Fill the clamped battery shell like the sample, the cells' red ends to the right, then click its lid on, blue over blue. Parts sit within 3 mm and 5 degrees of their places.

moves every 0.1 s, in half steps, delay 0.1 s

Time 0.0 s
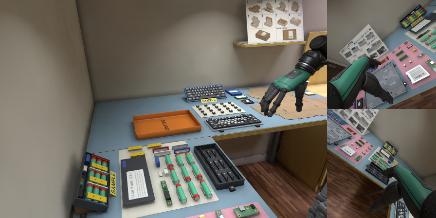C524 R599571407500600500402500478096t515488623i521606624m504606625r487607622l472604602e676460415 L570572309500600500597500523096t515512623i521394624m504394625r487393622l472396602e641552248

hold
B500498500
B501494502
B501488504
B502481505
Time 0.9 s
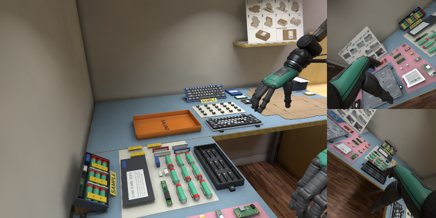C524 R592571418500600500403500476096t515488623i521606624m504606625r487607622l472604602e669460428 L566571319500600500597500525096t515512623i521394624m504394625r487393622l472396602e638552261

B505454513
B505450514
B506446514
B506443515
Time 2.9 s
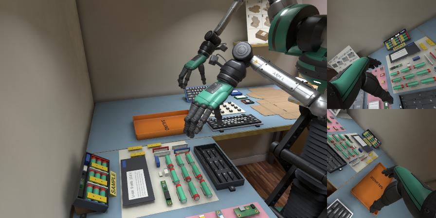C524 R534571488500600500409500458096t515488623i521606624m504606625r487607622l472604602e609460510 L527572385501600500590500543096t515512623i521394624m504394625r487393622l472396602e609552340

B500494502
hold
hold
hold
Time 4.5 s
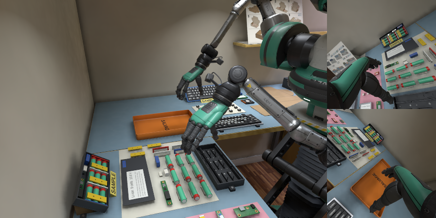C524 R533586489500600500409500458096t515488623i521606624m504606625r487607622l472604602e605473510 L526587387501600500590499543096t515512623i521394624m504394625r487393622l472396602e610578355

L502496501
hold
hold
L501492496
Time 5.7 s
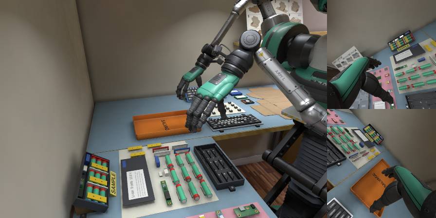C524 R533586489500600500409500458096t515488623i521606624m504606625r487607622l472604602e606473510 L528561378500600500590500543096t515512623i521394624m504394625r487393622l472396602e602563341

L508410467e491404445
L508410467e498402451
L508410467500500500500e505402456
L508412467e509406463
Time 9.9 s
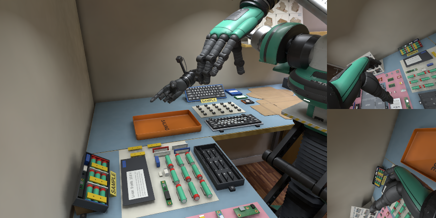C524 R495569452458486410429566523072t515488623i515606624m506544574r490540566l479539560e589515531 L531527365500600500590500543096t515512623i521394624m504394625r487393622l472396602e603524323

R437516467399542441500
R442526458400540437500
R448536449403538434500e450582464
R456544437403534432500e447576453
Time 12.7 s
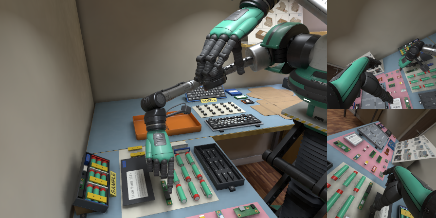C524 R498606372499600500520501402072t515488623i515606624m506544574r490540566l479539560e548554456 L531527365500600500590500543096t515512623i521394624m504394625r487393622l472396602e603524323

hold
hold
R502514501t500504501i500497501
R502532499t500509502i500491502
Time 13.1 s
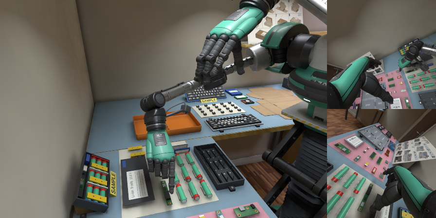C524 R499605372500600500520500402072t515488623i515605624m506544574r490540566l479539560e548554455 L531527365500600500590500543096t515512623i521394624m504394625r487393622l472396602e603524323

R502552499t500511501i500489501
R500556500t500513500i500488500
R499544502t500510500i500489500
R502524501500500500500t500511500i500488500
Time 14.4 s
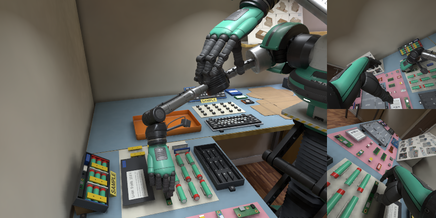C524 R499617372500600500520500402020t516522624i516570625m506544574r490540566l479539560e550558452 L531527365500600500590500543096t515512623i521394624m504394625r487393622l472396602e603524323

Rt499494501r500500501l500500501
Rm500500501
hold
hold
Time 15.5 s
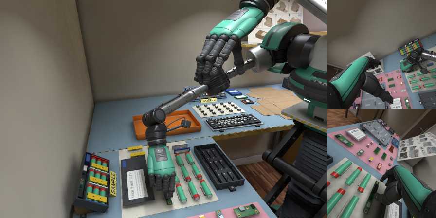C524 R499618372500600500520500402024t515520625i515574626m506544574r490540566l479539560e550559452 L531527365500600500590500543096t515512623i521394624m504394625r487393622l472396602e603524323

R502512501
R502512501
R502510501
R500510500
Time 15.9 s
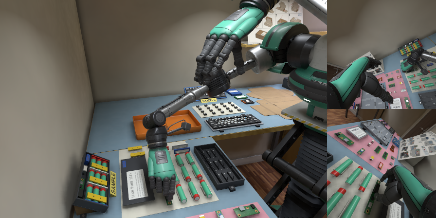C524 R499621372500600500520500402024t515520625i515574626m506544574r490540566l479539560e551559451 L531527365500600500590500543096t515512623i521394624m504394625r487393622l472396602e603524323

R500510500
R500512500
R499510502
R499510502
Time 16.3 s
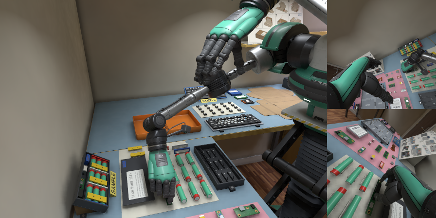C524 R499623372500600500520500402024t515520625i515574626m506544574r490540566l479539560e551560450 L531527365500600500590500543096t515512623i521394624m504394625r487393622l472396602e603524323

R500510500
R500500500
hold
R500500500
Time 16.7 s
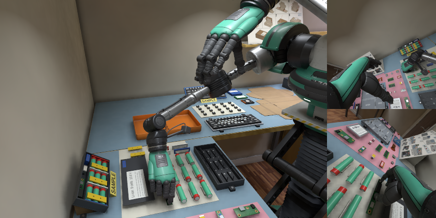C524 R499624372500600500520500402024t515520625i515574626m506544574r490540566l479539560e551560449 L531527365500600500590500543096t515512623i521394624m504394625r487393622l472396602e603524323

hold
hold
hold
Rt500505500i500496500
Rt500507500i500494500
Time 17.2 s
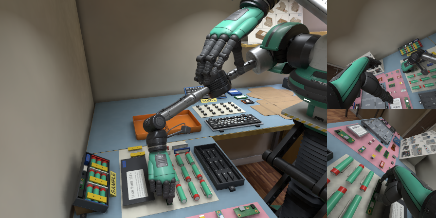C524 R499624372500600500520500402024t515520625i515574626m506544574r490540566l479539560e551560450 L531527365500600500590500543096t515512623i521394624m504394625r487393622l472396602e603524323

Ri500494500
Rt500506500i500494500
Rt500500499i500494500
Rt500502499i500497499
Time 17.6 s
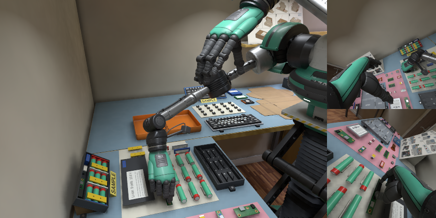C524 R499624372500600500520500402016t515525625i515568626m506543574r490540566l479539560e551560450 L531527365500600500590500543096t515512623i521394624m504394625r487393622l472396602e603524323

Rt501506498i501493498m500500498r500500498l500500499
Rt501508499i501494498m500500497r500500497l501500497
R500498500m500500497r500500497
R502490501m500500497r500500497l501500497
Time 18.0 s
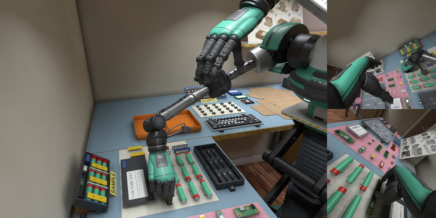C524 R499624372500600500520500402015t515525624i515566625m506544572r490540563l479539557e551560450 L531527365500600500590500543096t515512623i521394624m504394625r487393622l472396602e603524323

R506476502m500500497r500500497
R519460508m500500497l500500498
R539452516
R571458529m500500497r500501498l500501499
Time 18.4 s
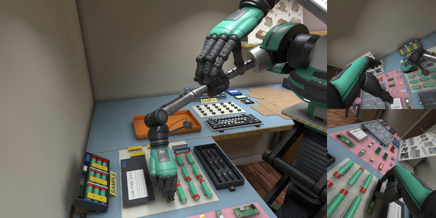C524 R503617373500600500520500402015t515525624i515566625m506544568r490540561l479539555e550561458 L531527365500600500590500543096t515512623i521394624m504394625r487393622l472396602e603524323

R598470542
R617478547e514510615
R621482549e519502606
R618488546e521498590
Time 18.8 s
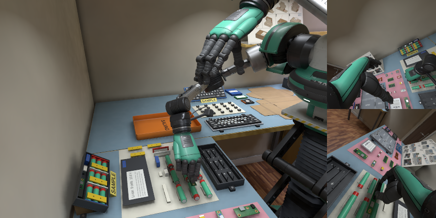C524 R521612381499600500520500402015t515525624i515566625m506544566r490541559l479540554e552563475 L531527365500600500590500543096t515512623i521394624m504394625r487393622l472396602e603524323

R607498540e524498574
R577518529
R545532518
R519532508
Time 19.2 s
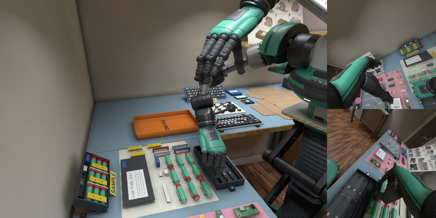C524 R540613388499600500520500402015t515525624i515566625m506544566r490541559l479540554e556563490 L531527365500600500590500543096t515512623i521394624m504394625r487393622l472396602e603524323

R506522502
hold
hold
hold
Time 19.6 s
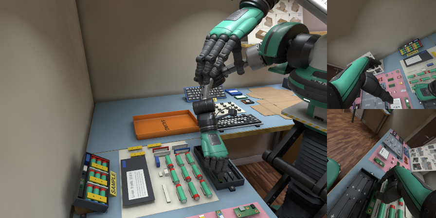C524 R542617388500600500520500402015t515525624i515566625m506544566r490541559l479540554e558564491 L531527365500600500590500543096t515512623i521394624m504394625r487393622l472396602e603524323

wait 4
R500500500
R499504502501500498500
R499508504501502498500
R499512502
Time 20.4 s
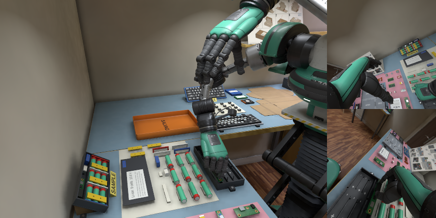C524 R541618389501600500520500402015t515525624i515566625m506544566r490541559l479540554e558564491 L531527365500600500590500543096t515512623i521394624m504394625r487393622l472396602e603524323

R499512502
R500512500
R500510500
R500510500
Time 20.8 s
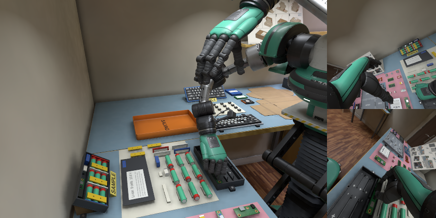C524 R541620389501600500520500402015t515525624i515566625m506544566r490541559l479540554e558565491 L531527365500600500590500543096t515512623i521394624m504394625r487393622l472396602e603524323

R500510500
R500512500
R500510500
R500508500
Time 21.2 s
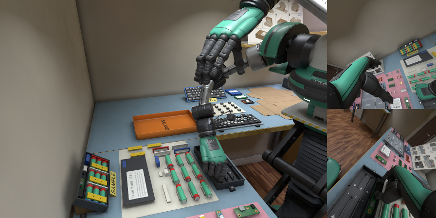C524 R541623389501600500520500402015t515525624i515566625m506544566r490541559l479540554e559566491 L531527365500600500590500543096t515512623i521394624m504394625r487393622l472396602e603524323

R502506501
R502504501
hold
hold
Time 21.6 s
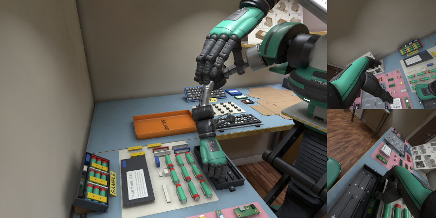C524 R541624389501600500520500402014t515525624i515566625m506544566r490541559l479540554e559566491 L531527365500600500590500543096t515512623i521394624m504394625r487393622l472396602e603524323

hold
R500500500502500499500
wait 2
Rt500505499i500496499l500500499
Rt500502500i500499500l500500499
Rt500499500i500501500l500500501
Rt500499500i500501500l500500501
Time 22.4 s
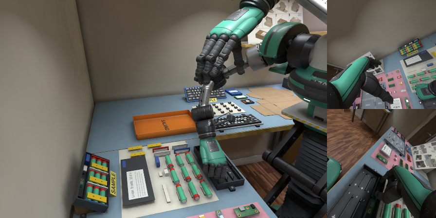C524 R541624389502600501520501402015t515525625i515567626m506544566r490541559l478540554e559566490 L531527365500600500590500543096t515512623i521394624m504394625r487393622l472396602e603524323

Rt500498500i500502500
R501500498t500497500i500503500
Rt500496500i500505500
Ri500506500
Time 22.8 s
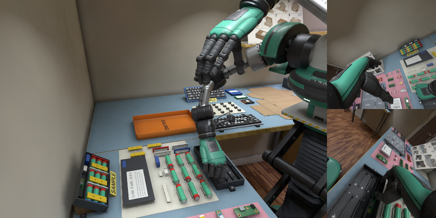C524 R541624389502600501520501402017t515523625i515567625m506544566r490541559l478540554e559566490 L531527365500600500590500543096t515512623i521394624m504394625r487393622l472396602e603524323

Ri500507500
Ri500508500
Ri500508500
Ri499509501
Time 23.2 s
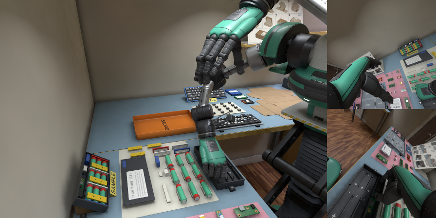C524 R541624389502600501520501402021t515520625i516568625m506544566r490541559l478540554e559566491 L531527365500600500590500543096t515512623i521394624m504394625r487393622l472396602e603524323

R501498496i499509501
R501490496500500500500i499510501
R501480496
R503460497
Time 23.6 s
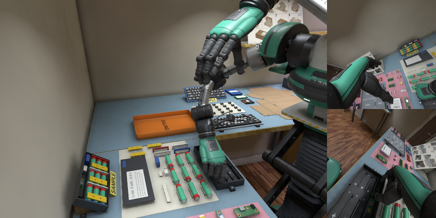C524 R541623389502600501519501402023t515520625i515573625m506544566r490541559l478540554e559566491 L531527365500600500590500543096t515512623i521394624m504394625r487393622l472396602e603524323

R501442498
R491436503499500504500i500501500m500500501r500500501
R479446508498500508500i500496500m500500504r500499504l500500502
R453466517495500517500i500495500m500500506r500499504
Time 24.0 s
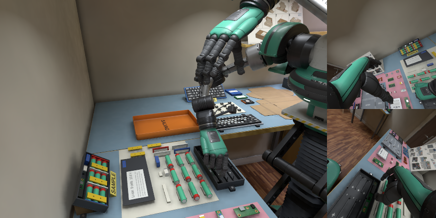C524 R540612389500600500519500402026t515520625i515578626m506544567r490541560l478540555e557562492 L531527365500600500590500543096t515512623i521394624m504394625r487393622l472396602e603524323

R428486524493500529500t500501500i500496500m500500506r500500504
R407500533491500539500r500500502l500500502
R398504534489498543500i500499500m500500502r500500502
R395506536489498543500r500500502
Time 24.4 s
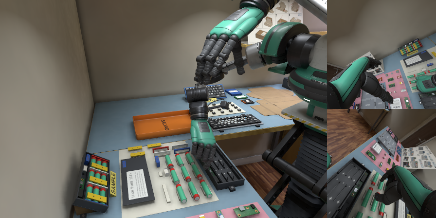C524 R527609394483598496520500402023t515521625i515574626m506543573r490540564l478540557e558560496 L531527365500600500590500543096t515512623i521394624m504394625r487393622l472396602e603524323

R398510534490500541500m500500501l501499502e508490523
R419524528492500533500
R444536519493500523500
R472546508497500512500
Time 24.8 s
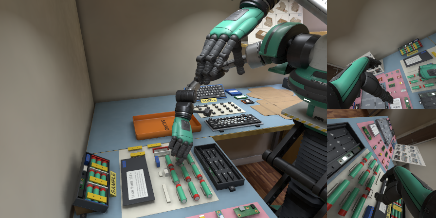C524 R506611400457590490521499402022t515521625i515573626m506543574r490540566l479539559e560558501 L531527365500600500590500543096t515512623i521394624m504394625r487393622l472396602e603524323

R489546503498500506500
R500534500
R502520501
hold
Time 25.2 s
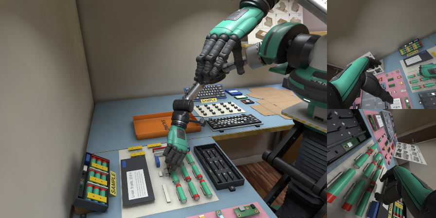C524 R502620401452587488521498402022t515521625i515573626m506543574r490540566l479539559e561561500 L531527365500600500590500543096t515512623i521394624m504394625r487393622l472396602e603524323

hold
R500500500
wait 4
R499502498
R497508497
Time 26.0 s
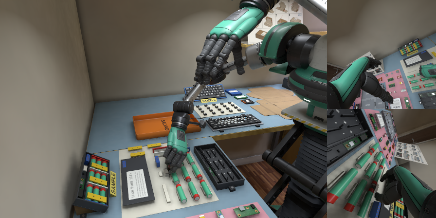C524 R502621402452587488521498402022t515521625i515573626m506543574r490540566l479539559e561562500 L531527365500600500590500543096t515512623i521394624m504394625r487393622l472396602e603524323

R492516498
R488522497
R488518497
R493512496
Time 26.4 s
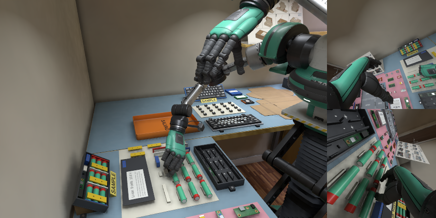C524 R500625401452587488521498402022t515521625i515573626m506543574r490540566l479539559e561563498 L531527365500600500590500543096t515512623i521394624m504394625r487393622l472396602e603524323

hold
R500502500
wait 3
Rt500505500i500494500
hold
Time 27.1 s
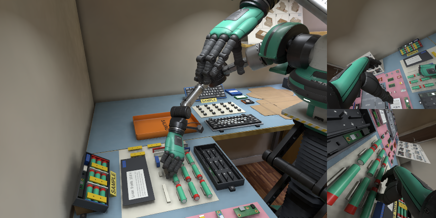C524 R500626401452587488521498402022t515521625i515573626m506543574r490540566l479539559e561564497 L531527365500600500590500543096t515512623i521394624m504394625r487393622l472396602e603524323

Rt500505500i500494500
Rt501505500i500494500
Rt501502499i500498499
Rt501506498i501494498m500500499r500500499l500500499
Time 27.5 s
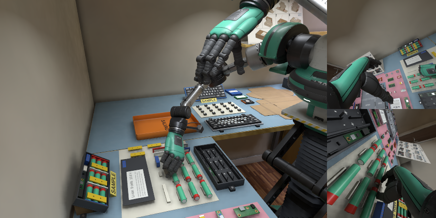C524 R500626401452587488521498402015t514525625i515567626m506543574r490540566l479539559e561564497 L531527365500600500590500543096t515512623i521394624m504394625r487393622l472396602e603524323

Rt501509497i501491497m500500497r500500497l500500497
Rt501509498l501500497
R500492500t500506499i500495499m500500497r500500497
R500482500t500504500i500496500m500500497r500500497l500501498
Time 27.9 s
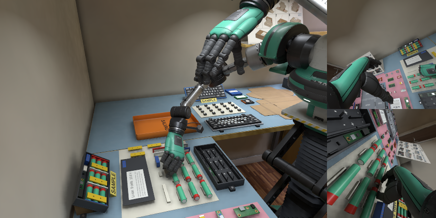C524 R500626401452587488521498402014t515526624i515566625m507543572r490540564l479539557e561564497 L531527365500600500590500543096t515512623i521394624m504394625r487393622l472396602e603524323

R500462500m500500497
R502442501i501496499r499501498
R510432509502500492500
R522436525506500481500
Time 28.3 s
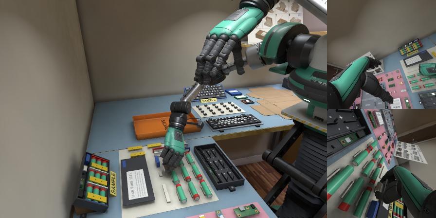C524 R500619401452587488521498402015t515525625i515567626m507544568r490540561l479540555e560562498 L531527365500600500590500543096t515512623i521394624m504394625r487393622l472396602e603524323

R538454549508500465500
R554474572511500449500
R567492589515500436500t500506499i500494499m500501499r500501499l500500499
R574500595516500432500t500507498i501493498m500501498r500501498
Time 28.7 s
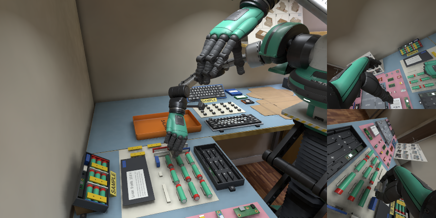C524 R507610410472596493520499402015t515526625i515567625m507543568r490541560l478540555e561556504 L531527365500600500590500543096t515512623i521394624m504394625r487393622l472396602e603524323

R575502598517500430500t500508498i501492498m500501498l500501498
R575504598515500427500t501508498m500500497r500501498e512482524
R575506598515500427500m500500497r500501498l501501498
R573510597517500430500r500501498
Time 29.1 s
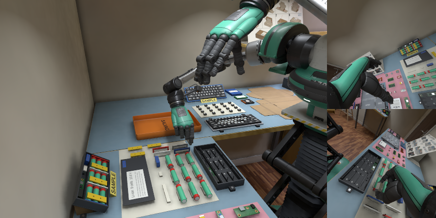C524 R524610429518598503520499402015t514526624i515566625m507545566r490542558l478541553e564552510 L531527365500600500590500543096t515512623i521394624m504394625r487393622l472396602e603524323

R568520587514498438500r500501498
R555534568511498449500
R535546544508500465500
R517552520505500483500t500507499i501493499l500500499
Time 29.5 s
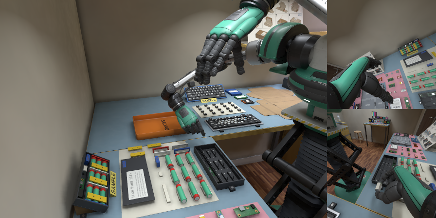C524 R539613446557582511520499402014t515526624i515567625m507545563r490543556l479542552e566552513 L531527365500600500590500543096t515512623i521394624m504394625r487393622l472396602e603524323

R507546506502500494500t500504499i501496499m500500501r500500501l500500501
R502532501m500500502r500499502l500499502
R500516500m500500503r500499503
R500506500l501499502
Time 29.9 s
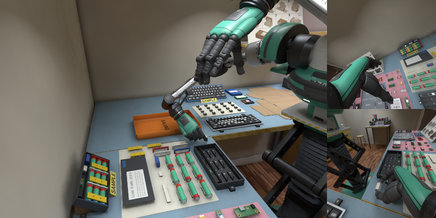C524 R542622449563576512519499402015t514525624i516567625m507544565r490542558l478541553e566556511 L531527365500600500590500543096t515512623i521394624m504394625r487393622l472396602e603524323

hold
Rm500499502r500499501
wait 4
R502502501
R502504501502502501500
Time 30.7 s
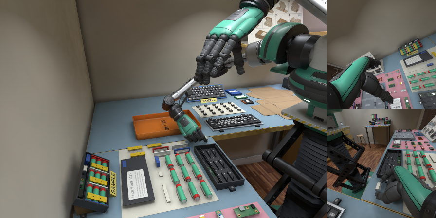C524 R542622449563577512519500402015t514525624i516567625m507543568r490541560l479540554e566556511 L531527365500600500590500543096t515512623i521394624m504394625r487393622l472396602e603524323

R502508501503502503500
R502510501503502503500
R502510501
R502510501502500501500
